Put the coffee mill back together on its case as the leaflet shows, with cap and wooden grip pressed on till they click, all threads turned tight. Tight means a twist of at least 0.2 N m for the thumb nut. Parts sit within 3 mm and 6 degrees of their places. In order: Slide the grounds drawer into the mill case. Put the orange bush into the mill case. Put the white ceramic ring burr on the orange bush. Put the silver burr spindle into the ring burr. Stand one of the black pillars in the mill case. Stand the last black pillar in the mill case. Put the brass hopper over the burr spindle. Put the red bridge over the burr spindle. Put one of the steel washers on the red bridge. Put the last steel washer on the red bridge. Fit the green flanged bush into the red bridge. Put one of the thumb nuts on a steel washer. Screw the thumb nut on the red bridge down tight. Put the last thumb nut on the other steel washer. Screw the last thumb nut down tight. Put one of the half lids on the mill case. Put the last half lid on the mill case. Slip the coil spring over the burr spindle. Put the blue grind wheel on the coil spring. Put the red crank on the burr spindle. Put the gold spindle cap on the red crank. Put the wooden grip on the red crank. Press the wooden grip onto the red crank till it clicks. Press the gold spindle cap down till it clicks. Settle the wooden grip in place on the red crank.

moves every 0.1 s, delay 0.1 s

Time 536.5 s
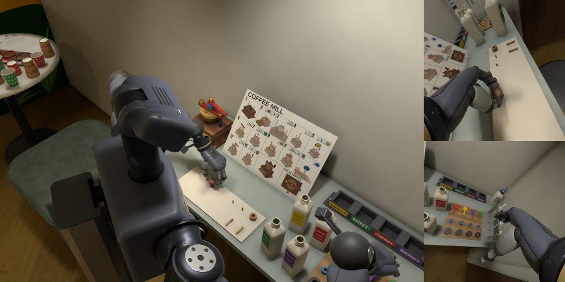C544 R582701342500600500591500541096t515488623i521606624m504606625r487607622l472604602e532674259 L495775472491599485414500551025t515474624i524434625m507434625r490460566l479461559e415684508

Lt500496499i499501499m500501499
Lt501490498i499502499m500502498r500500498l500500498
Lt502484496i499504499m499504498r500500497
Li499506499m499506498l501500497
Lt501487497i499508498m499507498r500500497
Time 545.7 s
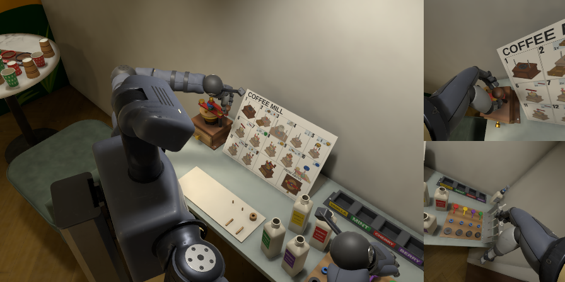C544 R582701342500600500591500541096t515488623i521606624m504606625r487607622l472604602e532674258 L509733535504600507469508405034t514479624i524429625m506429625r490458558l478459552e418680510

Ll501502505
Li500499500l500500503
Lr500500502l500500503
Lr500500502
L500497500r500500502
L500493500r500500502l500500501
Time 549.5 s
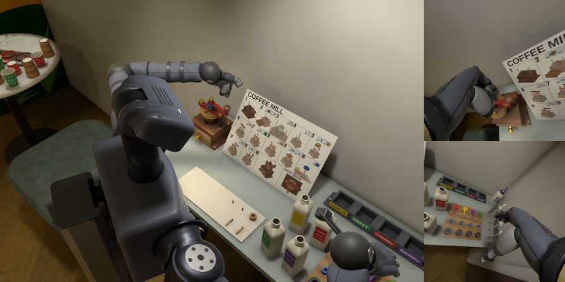C544 R582701342500600500591500541096t515488623i521606624m504606625r487607622l472604602e532674258 L510717535501599514450512414000t521456580i517452625m506457575r490460566l478462560e416676509

L500498497511528505500
L500501496510526503500
L500504497509522502500
L500508498507518501500
L500513499505513500500
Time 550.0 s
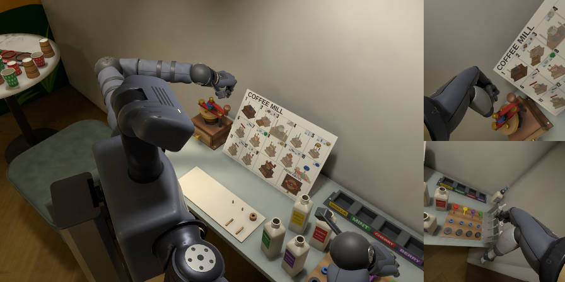C544 R582701342500600500591500541096t515488623i521606624m504606625r487607622l472604602e532674258 L510717534504595531416520449000t521456580i517452625m506457575r490460566l478462560e407669506

L499515499503509500500
L499514499
L499511500
hold
hold
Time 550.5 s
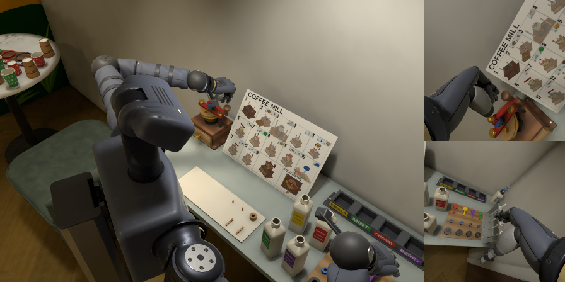C544 R582701342500600500591500541096t515488623i521606624m504606625r487607622l472604602e532674258 L510724534507594534411521459000t521456580i517452625m506457575r490460566l478462560e405667505

hold
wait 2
L500502501501500500500
L500506502
L500509502
L500510502
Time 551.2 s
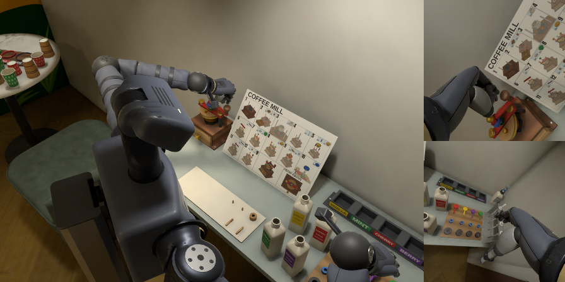C544 R582701342500600500591500541096t515488623i521606624m504606625r487607622l472604602e532674258 L510726534507593535411522459000t521456580i517452625m506457575r490460566l478462560e406668505

L500510500
L501509499
L501508498
L500508499
L498508501i500501500
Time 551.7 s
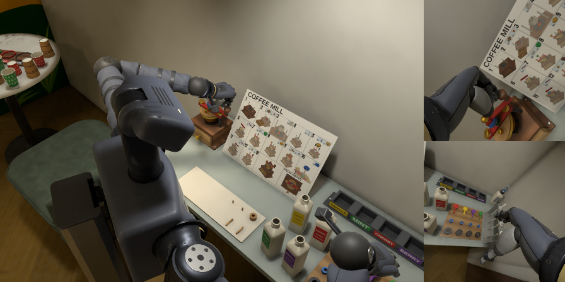C544 R582701342500600500591500541096t515488623i521606624m504606625r487607622l472604602e532674258 L510730534507593535411522459000t521456580i517451625m506457575r490460566l478462560e407669506

L497509503
L496509504
L496510505
Li501503499
L496511505i501504499
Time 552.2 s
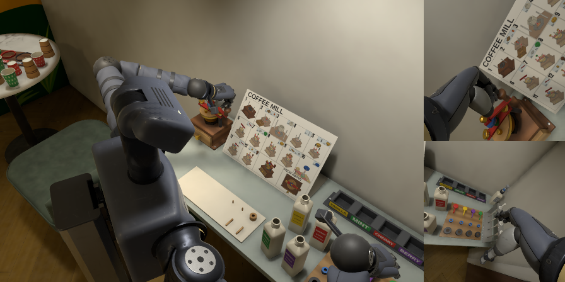C544 R582701341500600500591500541096t515488623i521606624m504606625r487607622l472604602e531674258 L510731534509593536411524460000t521456580i517450625m506457575r490460566l478462560e407669506

hold
Li500505498
Li501506498
Li501506498
hold
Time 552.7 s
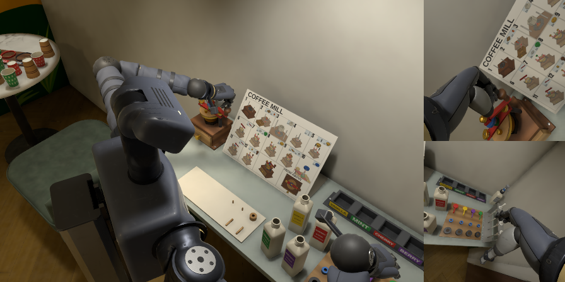C544 R582701341500600500591500541096t515488623i521606624m504606625r487607622l472604602e531674258 L510731534509593536411524460000t521456580i517450625m506457575r490460566l478462560e407669506

Li501506498
hold
Li501506498
L497510505i500505498
L495511506
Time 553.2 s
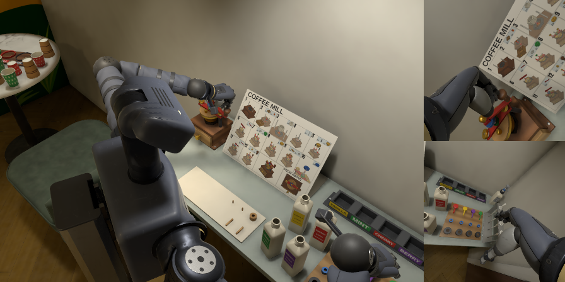C544 R582701341500600500591500541096t515488623i521606624m504606625r487607622l472604602e532674258 L510731534509593535411524460000t521456580i518453624m506457575r490460566l478462560e407669506

L494514508
L492517511
L490520512499499502500
L489521514
L489522514
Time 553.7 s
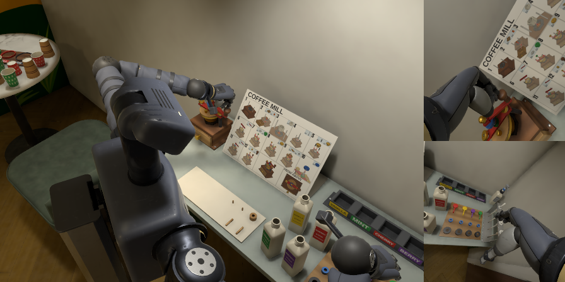C544 R582701340500600501591500541096t515488623i521606624m504606625r487607622l472604602e531674258 L510731534511593535411525461000t521456580i517452625m506457575r490460566l478462560e406668505

hold
L489522514
R500498508 Li501506498
hold
L490522515
